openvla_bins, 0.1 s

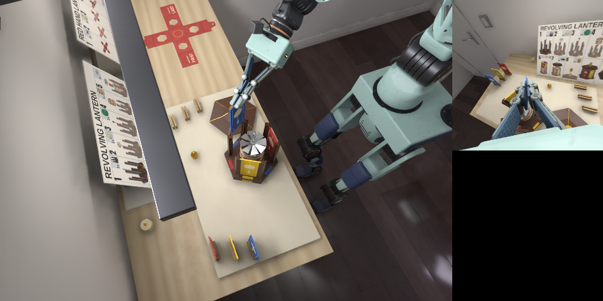R 32 -132 709, -50 81 31, -76 -58 30, 2. Base. Camera 893, -3 -42 -91

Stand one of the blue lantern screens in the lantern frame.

128 130 129 128 128 128 0 128 128 128
